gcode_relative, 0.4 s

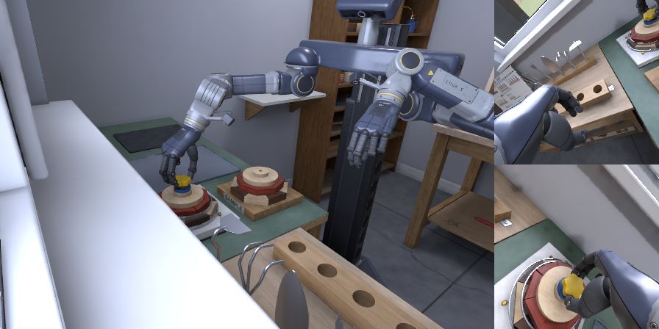R 662 -179 133, 0 0 -100, 100 -4 0, 36, tips 15 21 124, 23 71 125, 6 71 124, -10 40 63, -21 39 57. L 412 192 235, 0 0 -100, -100 0 0, 30, tips 15 -24 124, 24 -69 125, 7 -70 125, -10 -40 66, -22 -39 59. Base. Camera 1125 443 533, -69 -59 -42, -66 75 4

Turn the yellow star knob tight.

T1 G91 G1 X0.4 Y1.0 Z0.0 A0.2 B0.1 C-17.0 S19.8
T1 M100 (thumb) 1.0 2.9 -2.5
T1 M100 (index) 0.0 -3.8 -1.5
T1 M100 (middle) -0.1 -4.4 -1.3
T1 M100 (ring) 0.1 -0.1 -4.3
T1 M100 (little) 0.5 0.0 -2.4
T2 G91 G1 X0.2 Y0.4 Z-0.1 A0.0 B0.0 C0.0 S30.3
